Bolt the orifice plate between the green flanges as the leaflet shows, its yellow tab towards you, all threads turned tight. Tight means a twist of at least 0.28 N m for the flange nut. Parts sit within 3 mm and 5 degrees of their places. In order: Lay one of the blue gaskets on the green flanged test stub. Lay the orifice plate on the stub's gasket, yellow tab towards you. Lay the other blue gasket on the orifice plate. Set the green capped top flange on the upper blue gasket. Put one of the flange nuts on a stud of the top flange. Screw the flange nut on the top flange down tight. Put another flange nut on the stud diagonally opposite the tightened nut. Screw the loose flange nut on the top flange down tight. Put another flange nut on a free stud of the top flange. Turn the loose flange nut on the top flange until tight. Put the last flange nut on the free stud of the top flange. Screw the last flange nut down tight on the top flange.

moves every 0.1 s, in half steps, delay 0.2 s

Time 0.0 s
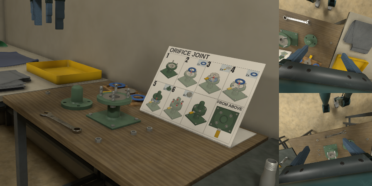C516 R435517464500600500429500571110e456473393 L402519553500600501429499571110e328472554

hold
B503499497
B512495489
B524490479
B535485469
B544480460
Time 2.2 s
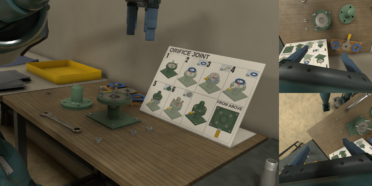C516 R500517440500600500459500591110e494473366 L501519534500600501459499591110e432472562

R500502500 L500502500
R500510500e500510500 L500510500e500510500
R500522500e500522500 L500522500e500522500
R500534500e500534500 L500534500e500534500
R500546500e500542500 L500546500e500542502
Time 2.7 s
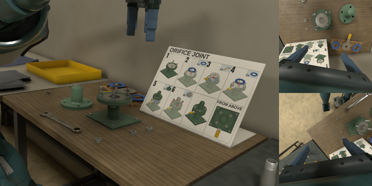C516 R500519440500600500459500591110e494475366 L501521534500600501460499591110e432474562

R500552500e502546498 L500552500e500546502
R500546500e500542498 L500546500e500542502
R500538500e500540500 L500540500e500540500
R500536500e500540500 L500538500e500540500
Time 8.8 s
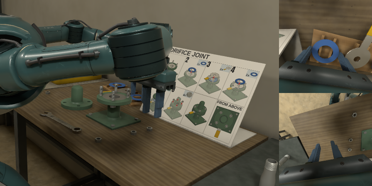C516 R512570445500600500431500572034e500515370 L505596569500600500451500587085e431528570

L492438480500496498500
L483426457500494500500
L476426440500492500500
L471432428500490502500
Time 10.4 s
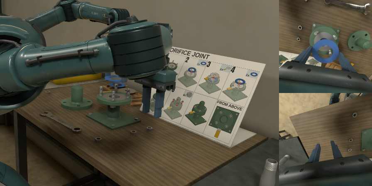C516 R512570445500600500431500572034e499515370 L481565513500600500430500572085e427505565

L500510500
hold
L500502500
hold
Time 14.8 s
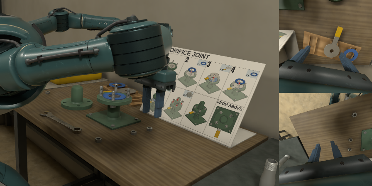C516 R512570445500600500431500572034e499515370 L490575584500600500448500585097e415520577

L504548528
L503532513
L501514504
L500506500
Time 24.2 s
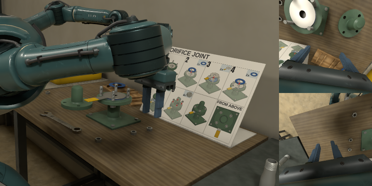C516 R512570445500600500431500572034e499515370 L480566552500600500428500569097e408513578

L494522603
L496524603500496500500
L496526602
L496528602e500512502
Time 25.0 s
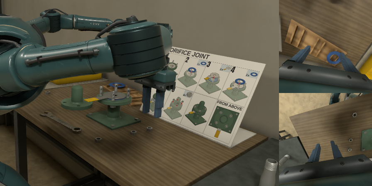C516 R512570445500600500431500572034e499514370 L478577598500600500425500566097e406521581

L497542571500498498500
L500538549
L503524523
L503512507
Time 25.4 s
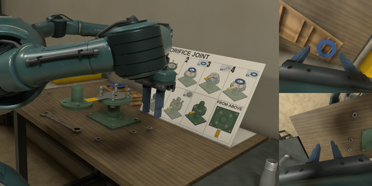C516 R512570445500600500431500572034e499515370 L477586616500600499424500565097e412527579

L500506500
hold
hold
hold
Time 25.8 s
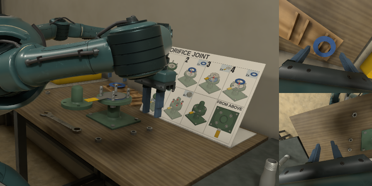C516 R512570445500600500431500572034e499515370 L477589618500600500424500565097e413528579

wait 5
L502500500
L502500498
hold
hold
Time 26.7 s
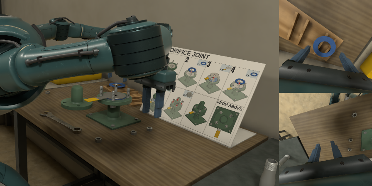C516 R512570445500600500431500572034e499515370 L477589618500600500424500565097e413528579

L500502500
L502508498
L503516497
L503522495
L503526495
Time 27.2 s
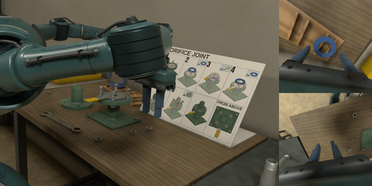C516 R512570445500600500431500572034e499515370 L477590618500600500424500565097e413528579

L500524498
L500518500
L500510500
L500506498
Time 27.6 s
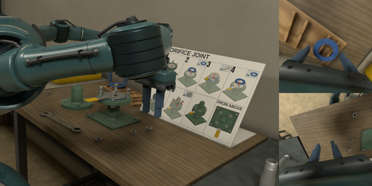C516 R512570445500600500431500572034e499515370 L478595617500600500424500565097e413530579

hold
hold
hold
L500500500500500500485
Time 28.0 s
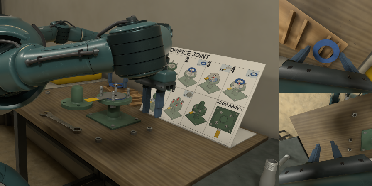C516 R512570445500600500431500572034e499515370 L478596617500600500424500565097e413531579

hold
hold
hold
hold
hold
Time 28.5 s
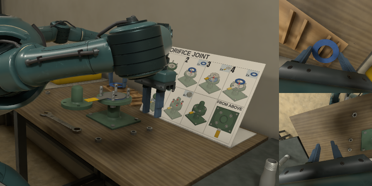C516 R512570445500600500431500572034e499515370 L478596617500600500424500565085e413531579

L500490498
L500472490
L501456469
L503446439
L504446417500502502500
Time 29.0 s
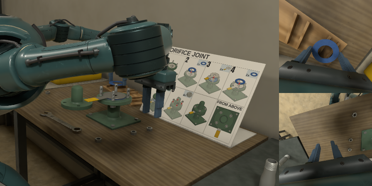C516 R512570445500600500431500572034e499515370 L478591613500600500424500565085e411528580

L506452407
L504458405500502500500e479472502
L505460403500504500500e486474499
L505462401498504500500e495478497
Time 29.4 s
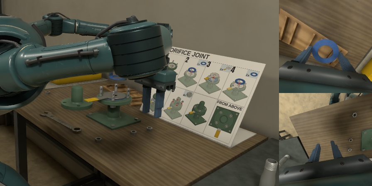C516 R512570445500600500431500572034e499514370 L479580594500600501425500566085e405522581

L505464401e503478495
L505466401498502500500
L506468399500504500500
L504470398500504502500
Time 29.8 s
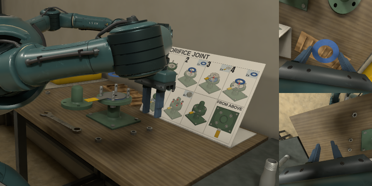C516 R512570445500600500431500572034e499514370 L480572572501600500426500567085e405517580

L506470399498504500500
L506472399498504500500
L504476398e535474479
L504480398498502500500e538470474
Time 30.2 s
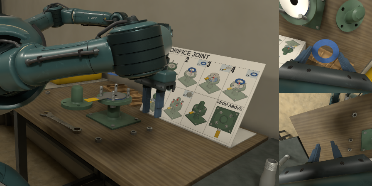C516 R512570445500600500431500572034e499514370 L480565549501600500428500570085e411512577

L504482397498504500500e544470469
L506490397
L506502397500502500500
L505516413
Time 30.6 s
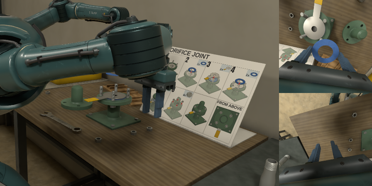C516 R512570445500600500431500572034e499514370 L481562526501600500430500571085e420506570

L503528441498502500500
L501528469
L500520490
L500510498
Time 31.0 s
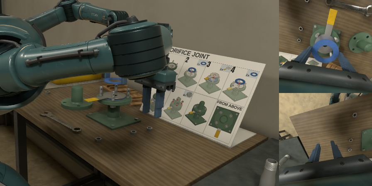C516 R512570445500600500431500572034e499514370 L482567512501600500430501572085e428506565

L500504500
hold
hold
hold
hold
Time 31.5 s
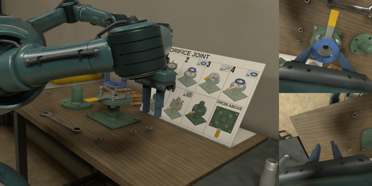C516 R512570445500600500431500572034e499515370 L482568512501600500430501572085e429507565

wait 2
L500504500
L500508502
L500512502
L500516500
L500522500
L500526500
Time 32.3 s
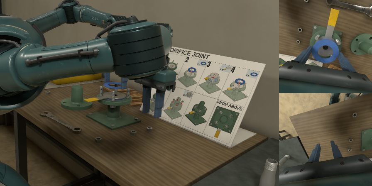C516 R512570445500600500431500572034e499515370 L482570512501600500430501572085e429508565

L500528500
L500526500e504504499
L500518500
L500510498
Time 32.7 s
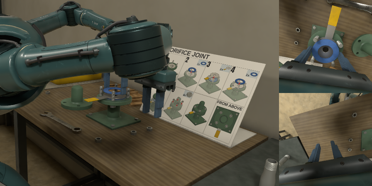C516 R512570445500600500431500572034e499514370 L482576512501600500430501572085e430510566

hold
hold
L500504500500500502512
hold
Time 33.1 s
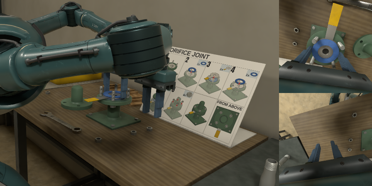C516 R512570445500600500431500572034e499514370 L482578512501600500430501572085e430510566

hold
hold
L500494502
L498474502
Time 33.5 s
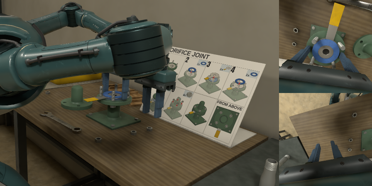C516 R512570445500600500431500572034e499514370 L482578512500600500430500572097e430511565

L493454505500498500500
L478448516500492500500
L460450532500488500473
L442464549500486500500
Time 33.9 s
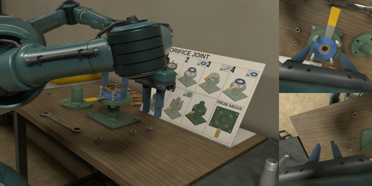C516 R512570445500600500431500572034e499514370 L479570513500600500428500570097e427507567

L430480557500484500500e418498539
L426494560502482500500e410506540
L424502559502480500500e408518537
L423510561500480502500e403528534
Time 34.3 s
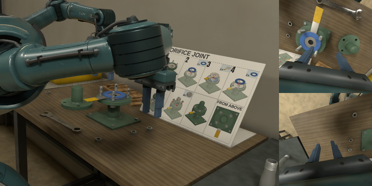C516 R512570445500600500431500572034e499515370 L465565525501600500420501561070e409507576

L425518562500482502500
L428526560502484502500
L433532555502486500500
L448538540500488500500
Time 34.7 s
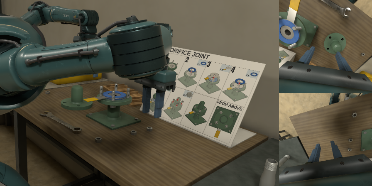C516 R512570445500600500431500572034e499515370 L448568539500600500413500549070e387515582

L468540524500492502500
L487526512
L497512503
hold
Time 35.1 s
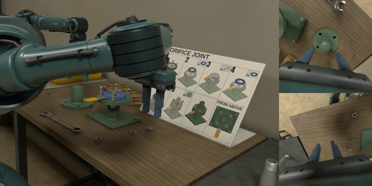C516 R512570445500600500431500572034e499514370 L441576545500600500410500543070e376523583

L500502500
hold
hold
hold
L500506498
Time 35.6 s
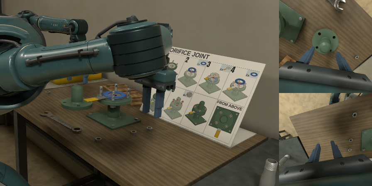C516 R512570445500600500431500572034e499514370 L440576545500600500410500544070e376523583

L501516496
L501530496
L500540498500502500500
L500548500
L500548500
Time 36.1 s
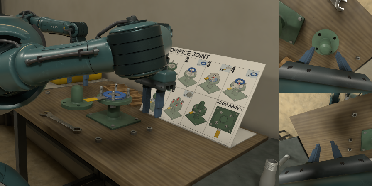C516 R512570445500600500431500572034e499514370 L441581544500600500410500544070e377525584

L500536500
L500522500
L500510500e500494500
hold
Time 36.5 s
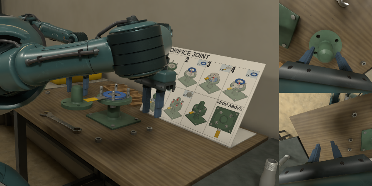C516 R512570445500600500431500572034e499514370 L441590544500600500410500544070e377527584

hold
hold
L500500500500500500466
hold
